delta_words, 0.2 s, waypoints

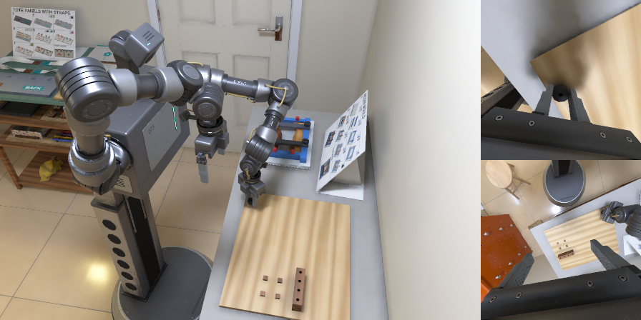R -84 787 848, 0 100 0, 34 0 94, 110. L 30 1239 1119, 0 100 0, 65 0 -76, 29. Base. Camera 1282, -1 67 74, 100 1 0

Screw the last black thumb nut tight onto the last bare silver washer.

R right 0 L up 66 tipaway 0 close 11 B500500500
